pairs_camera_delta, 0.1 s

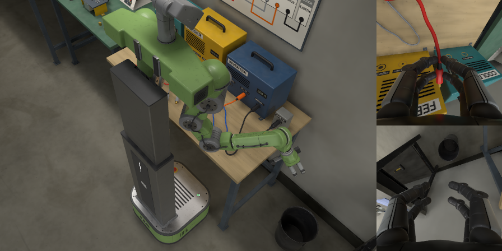R 503 201 1554, 47 60 65, -22 -63 75, 36, tips 18 -26 147, 18 26 146, -18 26 146, -18 -26 146. L -105 -515 1984, 7 11 99, -68 -72 13, 3, tips 19 9 148, 18 -10 147, -18 -12 146, -18 14 146. Base. Camera 2337, 1 -59 -81

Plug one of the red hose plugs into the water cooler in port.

R: position x=+0 y=+0 z=+0 grip=-1 thumb thumb_x=+0 thumb_y=-1 thumb_z=-1 index index_x=+0 index_y=+0 index_z=+0 middle middle_x=+0 middle_y=+0 middle_z=+0 ring ring_x=+0 ring_y=+0 ring_z=+0 | L: position x=+0 y=+0 z=+0 grip=-3 thumb thumb_x=-1 thumb_y=-35 thumb_z=-24 index index_x=+0 index_y=+45 index_z=-34 middle middle_x=+0 middle_y=+42 middle_z=-29 ring ring_x=+0 ring_y=-42 ring_z=-28 | base forward=+0 left=+9 turn_left=+0.1
